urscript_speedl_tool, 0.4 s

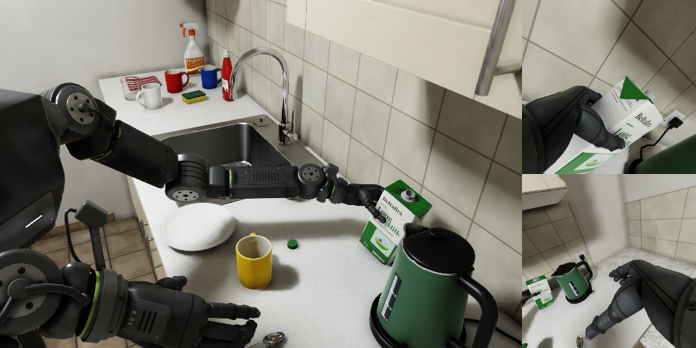R -57 368 324, 38 60 70, 86 4 -50, 81, tips 13 -10 103, 18 89 104, 3 90 105, -11 90 102, -24 88 86. L 292 572 752, 56 24 -79, -81 0 -58, 56, tips 10 -8 106, 17 -76 107, 3 -77 105, -10 -78 102, -23 -78 90. Camera 706, 0 53 85, 100 1 0

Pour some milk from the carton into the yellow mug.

speedl(in_tool([0.000, -0.001, 0.000, 0.00, 0.00, 0.00]), a=5) # right
rq_move(0) # right
set_thumb([0.000, 0.000, 0.000]) # right
set_index([0.000, 0.000, 0.000]) # right
set_middle([0.000, 0.000, 0.000]) # right
set_ring([0.000, 0.000, 0.000]) # right
set_little([0.000, 0.000, 0.000]) # right
speedl(in_tool([0.033, 0.001, -0.009, 0.00, 0.00, 0.00]), a=5) # left
rq_move(129) # left
set_thumb([0.002, -0.003, -0.001]) # left
set_index([0.000, 0.006, -0.001]) # left
set_middle([0.000, 0.003, 0.000]) # left
set_ring([0.000, 0.003, 0.000]) # left
set_little([0.000, 0.005, 0.003]) # left
